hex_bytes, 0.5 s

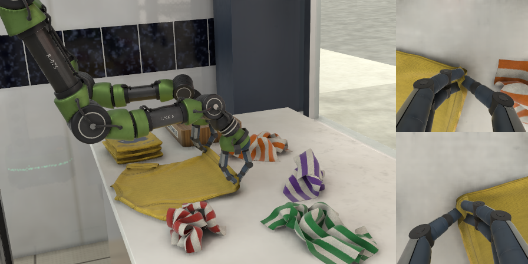R 83 592 1392, 0 100 0, -99 0 -12, 0, tips 0 -8 145, 12 7 146, -12 8 146. L -7 593 1677, 0 100 0, 89 0 45, 0, tips 0 7 144, 12 -6 146, -12 -6 146. Base. Camera 644, -2 30 95, 100 5 0

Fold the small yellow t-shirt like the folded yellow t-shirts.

7E57718C8800800800FFF8008008008008008008008008007E98858CB80F7ED801FFF800800800800800800800800800800800800
